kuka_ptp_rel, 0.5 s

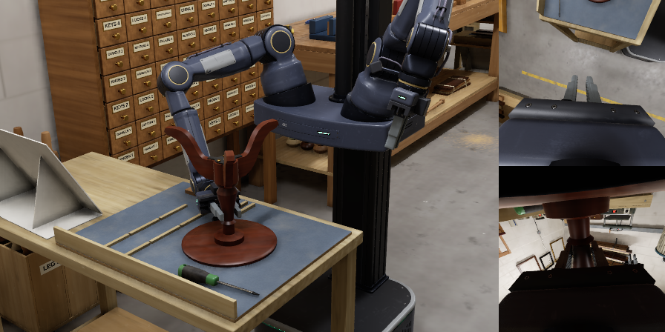R joints 25 92 15 81 95 58 -6, 553 15 101, 53 85 0, -85 53 0, 36. L joints 37 18 11 92 -6 54 -107, 463 414 347, 23 -19 -95, -96 -18 -20, 16. Torso joints 576. Base. Camera 1725 1027 848, -72 -58 -37, -62 79 -3

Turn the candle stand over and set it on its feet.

R: PTP_REL {A1 -0.11, A2 -4.15, A3 1.45, A4 4.81, A5 1.67, A6 -1.46, A7 -1.21}
R: GRIP(25.7)
L: PTP_REL {A1 0.05, A2 -0.09, A3 0.01, A4 0.12, A5 0.04, A6 -0.06, A7 -0.07}
